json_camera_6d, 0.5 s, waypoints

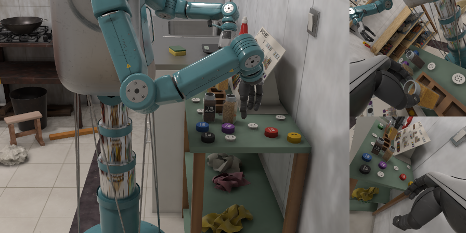R 210 -19 1178, -2 91 41, 49 -35 80, 54, tips 15 12 124, 21 81 126, 4 81 125. L 198 -214 1707, 0 91 42, 17 -41 90, 31, tips 15 -23 124, 22 -69 126, 4 -69 125. Base. Camera 680, 1 -91 -41
{"right": {"position": [0.210, -0.019, 1.178], "rotation": [-0.872, -0.216, 0.439, 0.489, -0.353, 0.798], "gripper": 0.054, "thumb": [0.015, 0.012, 0.124], "index": [0.021, 0.081, 0.126], "middle": [0.004, 0.081, 0.125]}, "left": {"position": [0.198, -0.214, 1.707], "rotation": [-0.986, -0.074, 0.152, 0.169, -0.409, 0.897], "gripper": 0.031, "thumb": [0.015, -0.023, 0.124], "index": [0.022, -0.069, 0.126], "middle": [0.004, -0.069, 0.125]}, "base": [0.000, 0.000, 0.000]}

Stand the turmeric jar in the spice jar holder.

{"right": {"position": [0.210, -0.019, 1.178], "rotation": [-0.872, -0.216, 0.439, 0.489, -0.353, 0.798], "gripper": 0.054, "thumb": [0.015, 0.013, 0.124], "index": [0.021, 0.081, 0.126], "middle": [0.004, 0.081, 0.125]}, "left": {"position": [0.184, -0.219, 1.773], "rotation": [-0.911, -0.176, 0.373, 0.412, -0.372, 0.832], "gripper": 0.016, "thumb": [0.017, -0.044, 0.119], "index": [0.021, -0.054, 0.122], "middle": [0.005, -0.063, 0.123]}, "base": [0.000, 0.000, 0.000]}
